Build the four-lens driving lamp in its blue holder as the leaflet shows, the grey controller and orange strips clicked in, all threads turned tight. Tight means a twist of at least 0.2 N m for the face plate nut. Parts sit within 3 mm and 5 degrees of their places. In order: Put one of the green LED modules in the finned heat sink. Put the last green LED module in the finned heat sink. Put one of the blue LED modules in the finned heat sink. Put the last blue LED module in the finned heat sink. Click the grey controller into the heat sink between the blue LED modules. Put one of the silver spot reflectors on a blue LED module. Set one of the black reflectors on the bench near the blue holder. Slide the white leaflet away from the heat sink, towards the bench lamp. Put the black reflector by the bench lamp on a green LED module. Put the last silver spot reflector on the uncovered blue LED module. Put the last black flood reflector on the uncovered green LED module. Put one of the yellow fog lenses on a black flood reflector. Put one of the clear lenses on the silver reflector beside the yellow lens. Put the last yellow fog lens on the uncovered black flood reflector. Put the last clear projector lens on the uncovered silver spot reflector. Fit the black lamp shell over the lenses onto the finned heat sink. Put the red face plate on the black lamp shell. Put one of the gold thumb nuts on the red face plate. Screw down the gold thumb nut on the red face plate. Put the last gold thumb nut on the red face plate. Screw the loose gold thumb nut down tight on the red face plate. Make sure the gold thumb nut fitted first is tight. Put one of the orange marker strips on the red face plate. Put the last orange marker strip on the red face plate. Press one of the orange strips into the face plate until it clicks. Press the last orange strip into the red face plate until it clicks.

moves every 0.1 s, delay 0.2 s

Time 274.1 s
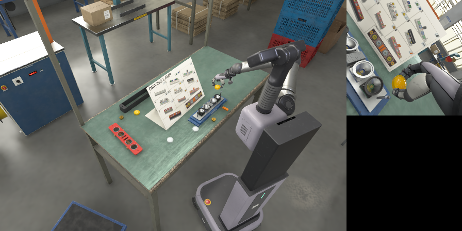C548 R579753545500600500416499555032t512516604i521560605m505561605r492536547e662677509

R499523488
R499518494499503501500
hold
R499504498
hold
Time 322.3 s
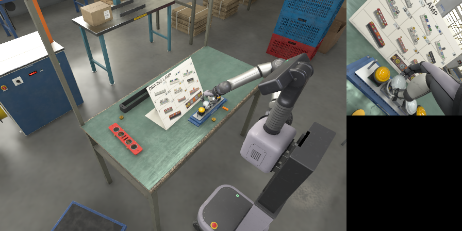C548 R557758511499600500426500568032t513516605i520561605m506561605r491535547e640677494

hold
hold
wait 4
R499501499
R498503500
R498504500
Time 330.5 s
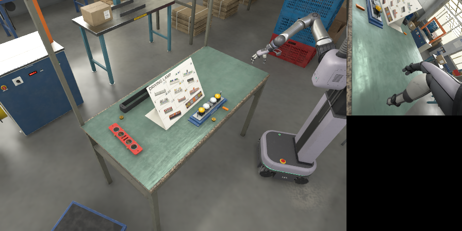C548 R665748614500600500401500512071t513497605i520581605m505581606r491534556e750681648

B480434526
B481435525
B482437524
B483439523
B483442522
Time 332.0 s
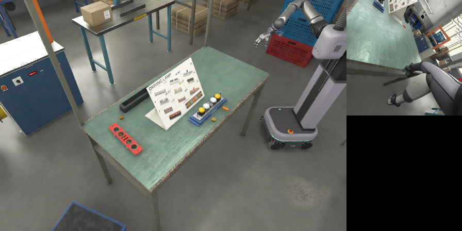C548 R685748673500600500401500488071t513497605i520581605m505581606r491534556e760681725

B493477508
B494481507
B495485506
B497489505
B498493503
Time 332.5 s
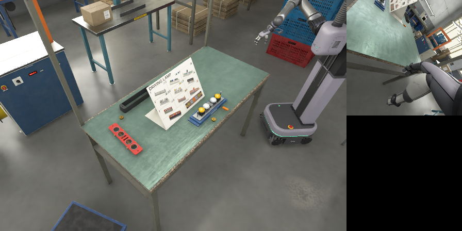C548 R687748683500600500401500485071t513497605i520581605m505581606r491534556e760681737

hold
B501498500
B504496500
B508491500
B511487500
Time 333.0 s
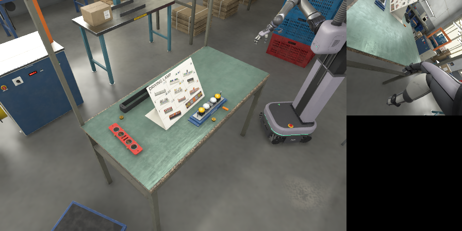C548 R687748685500600500401500484071t513497605i520581605m505581606r491534556e760681740

B515483500
B519479500
B522475499
B525472499
B528469500
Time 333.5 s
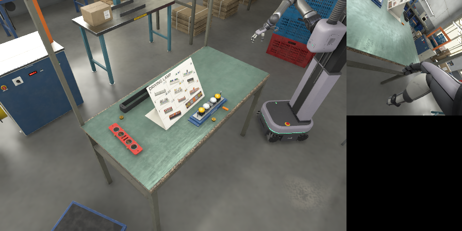C548 R681748692500600500401500484071t513497605i520581605m505581606r491534556e753681747

B531465500
B534462500
B537459500
B539456500
B541453499
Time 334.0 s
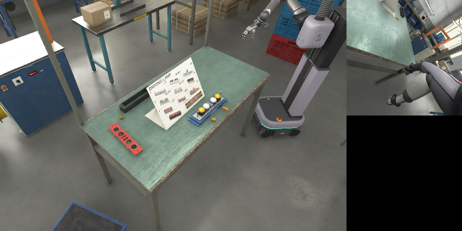C548 R664748708500600500401500484071t513497605i520581605m505581606r491534556e737681763

B544451499
B546450500
B547448500
B548446500
B550444499
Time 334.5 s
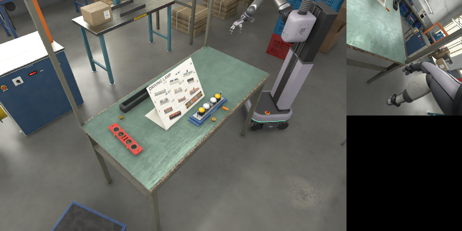C548 R641748731500600500401500484071t513497605i520581605m505581606r491534556e714681786

B551443499
B551443499
B551442500
B552442500
B552442500
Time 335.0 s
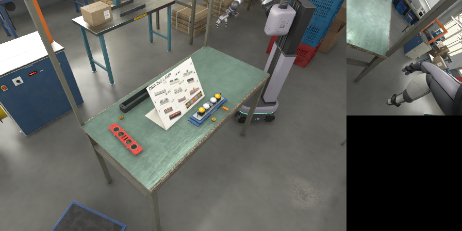C548 R613748759500600500401500484071t513497605i520581605m505581606r491534556e686681814

B551443499
B550443499
B550444500
B549446500
B548447500
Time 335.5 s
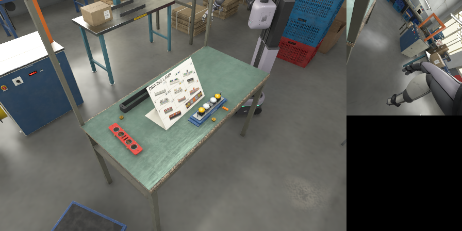C548 R584748787500600500401500484071t513497605i520581605m505581606r491534556e657681842

B546449499
B544451499
B542453500
B539455500
B537458500
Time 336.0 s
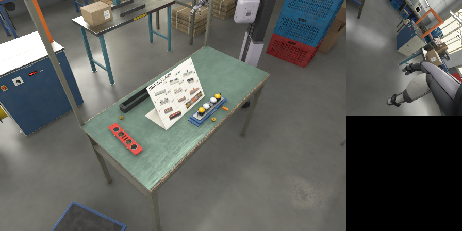C548 R558748813500600500401500485071t513497605i520581605m505581606r491534556e631681868

B534462500
B532465500
B529468499
B526471499
B522475500
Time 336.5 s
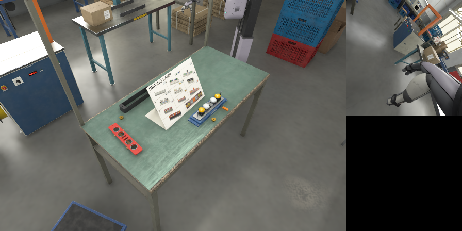C548 R537748833500600500401500485071t513497605i520581605m505581606r491534556e611681888

B519479500
B516482500
B512486500
B508490500
B505495500
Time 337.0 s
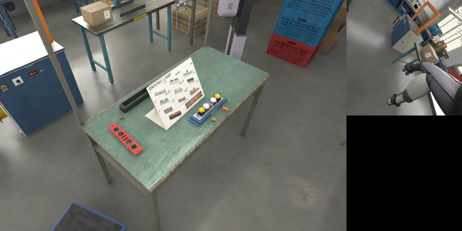C548 R525748846500600500401500485071t513497605i520581605m505581606r491534556e599681900

B503498501
B503497505
B506494511
B511490519
B515486526
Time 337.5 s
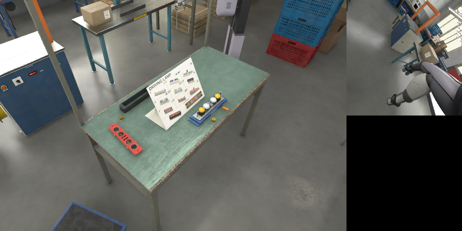C548 R522748847500600500401500484071t513497605i520581605m505581606r491534556e595681903

B519482533
B523479539
B527476545
B530473552
B534470558
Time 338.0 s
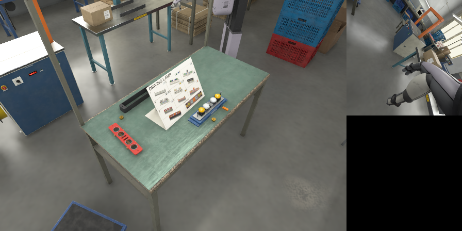C548 R510748843500600500403500474071t513497605i520581605m505581606r491534556e577681905

B537467563
B540465567
B543463572
B546461576
B548459579
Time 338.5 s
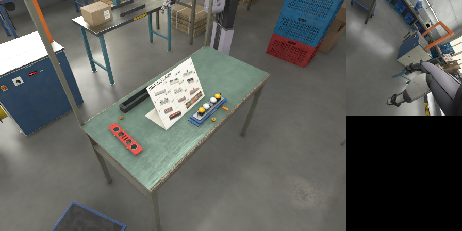C548 R484748828500600500411500454071t513497605i520581605m505581606r491534556e536681903

B549458582
B551457584
B552456586
B553456588
B553456588
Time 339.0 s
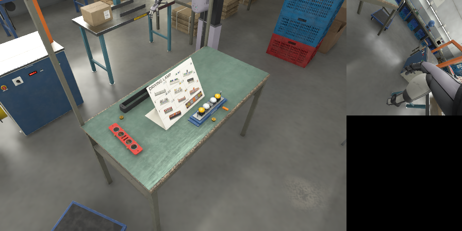C548 R455748800500600500428500431071t513497605i520581605m505581606r491534556e484681887

B553455588
B553455587
B553456587
B551458585
B549459582
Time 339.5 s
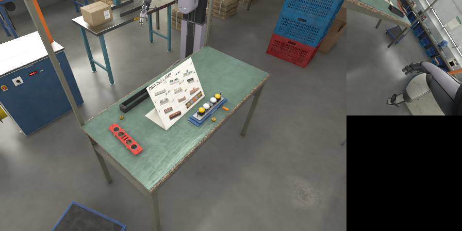C548 R435748762500600500453500412071t513497605i520581605m505581606r491534556e434681853

B548460579
B546461576
B543463572
B540465567
B537467563
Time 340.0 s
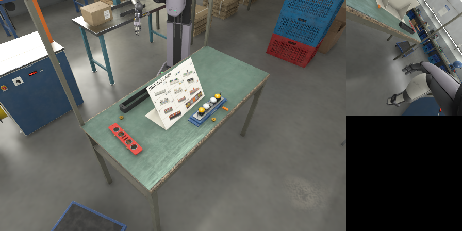C548 R428748721500600500481500402071t513497605i520581605m505581606r491534556e401680808

B534470558
B530473552
B527476545
B523479539
B519482533
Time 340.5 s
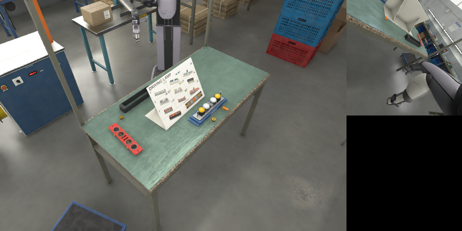C548 R430748690500600500504500400071t513497605i520581605m505581606r491534556e384680770

B514486526
B511490519
B507494512
B503497505
B505497501
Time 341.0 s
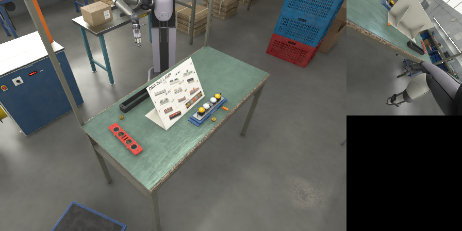C548 R434748675500600500515500401071t513497605i520581605m505581606r491534556e380681749

B512495499
B522491500
B531488500
B540484500
B548481500
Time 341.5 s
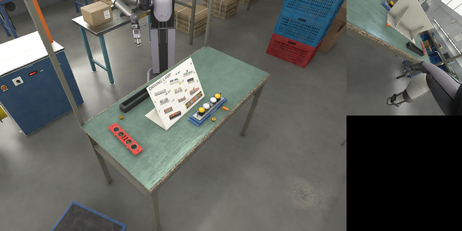C548 R433748671500600500516500401071t513497605i520581605m505581606r491534556e378681743

B554479500
B558477500
B562476500
B565474500
B567474499
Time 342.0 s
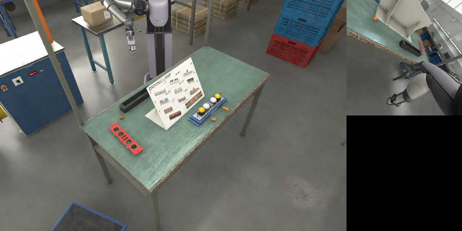C548 R424748644500600500516500401071t513497605i520581605m505581606r491534556e369681717

B566474499
B564475500
B561476500
B557477500
B552479500
